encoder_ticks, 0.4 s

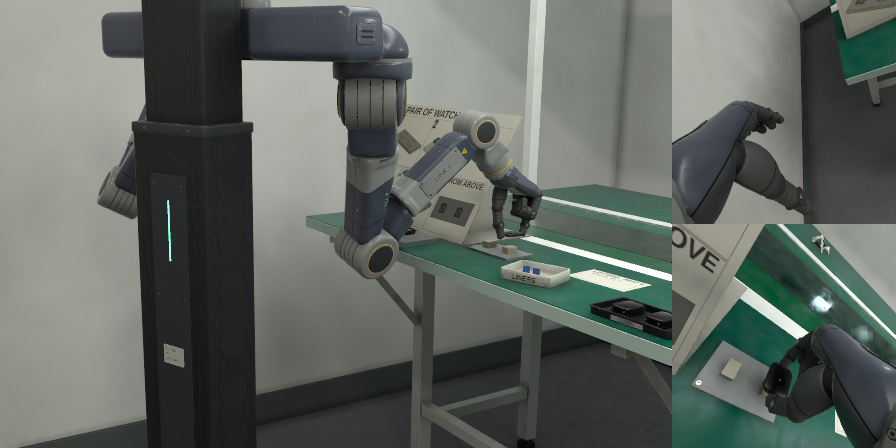R joints -30 25 49 116 -20 -94 -6, 459 -299 51, 0 0 -100, 90 -43 0, 25, tips 15 19 125, 15 72 126, 6 45 63, -10 41 57, -21 41 51. L joints 85 46 -42 115 56 -105 -7, 376 419 140, 0 0 -100, -100 0 0, 96, tips 15 12 123, 21 -106 124, 4 -106 125, -13 -107 122, -28 -104 102. Torso joints 456. Base. Camera -1082 -975 411, 79 57 -21, 58 -81 0
1712,2333,2604,3373,1821,977,1981,25,15,19,125,15,72,126,6,45,63,-10,41,57,-21,41,51,3017,2566,1576,3358,2688,856,1967,96,15,12,123,21,-106,124,4,-106,125,-13,-107,122,-28,-104,102,456,0,0,2048

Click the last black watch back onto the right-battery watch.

1690,2346,2583,3387,1790,952,2002,10,16,28,123,16,63,124,6,45,63,-10,42,57,-21,42,50,3017,2566,1576,3357,2688,856,1967,96,15,12,123,21,-106,124,4,-106,125,-13,-107,122,-28,-104,102,456,0,0,2048
